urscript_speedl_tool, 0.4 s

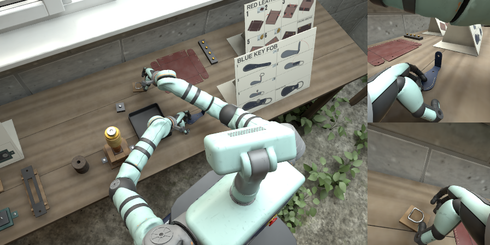R -82 1150 739, -46 89 -6, -14 0 99, 29, tips 13 11 91, 13 68 92, 5 36 63. L 136 1195 558, 66 74 -13, -14 -5 -99, 28, tips 13 -11 91, 13 -68 91, 5 -37 62. Base. Camera 1199, 8 90 43, 100 -9 0

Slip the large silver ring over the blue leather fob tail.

speedl(in_tool([0.025, 0.017, 0.081, -0.02, 0.02, 0.03]), a=5) # right
rq_move(163) # right
set_thumb([0.000, 0.000, 0.000]) # right
set_index([0.000, 0.000, 0.000]) # right
set_middle([0.000, 0.000, 0.000]) # right
speedl(in_tool([0.000, 0.000, 0.000, 0.00, 0.00, 0.00]), a=5) # left
rq_move(162) # left
set_thumb([0.000, 0.000, 0.000]) # left
set_index([0.000, 0.000, 0.000]) # left
set_middle([0.000, 0.000, 0.000]) # left
set_base([0.000, 0.000, 0.000])
